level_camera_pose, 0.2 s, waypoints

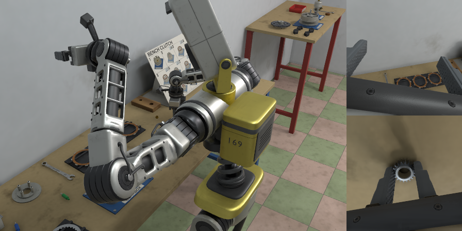R 7 939 1457, 0 100 0, 17 0 99, 30. L -261 386 931, -58 29 76, 81 11 57, 110. Base. Camera 956, 0 54 84, 100 1 0
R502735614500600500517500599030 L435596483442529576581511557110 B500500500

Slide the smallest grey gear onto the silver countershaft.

R499722612500600500516500599001 L435597483
